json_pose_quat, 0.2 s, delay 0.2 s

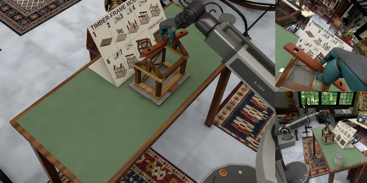R 660 -153 287, 0 6 -100, 91 -42 -3, 4, tips 15 30 121, 16 63 122, 7 33 70, -8 28 65, -17 31 57. Base. Camera 333 817 1188, 27 -57 -78, -90 -43 0
{"arm": {"position": [0.660, -0.153, 0.287], "rotation": [0.027, -0.842, -0.538, -0.015], "gripper": 0.004, "thumb": [0.015, 0.030, 0.121], "index": [0.016, 0.063, 0.122], "middle": [0.007, 0.033, 0.070], "ring": [-0.008, 0.028, 0.065], "little": [-0.017, 0.031, 0.057]}, "base": [0.000, 0.000, 0.000]}

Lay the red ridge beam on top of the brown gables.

{"arm": {"position": [0.672, -0.163, 0.271], "rotation": [0.001, -0.795, -0.606, -0.001], "gripper": 0.000, "thumb": [0.016, 0.041, 0.118], "index": [0.017, 0.052, 0.119], "middle": [0.007, 0.032, 0.071], "little": [-0.016, 0.031, 0.058]}}
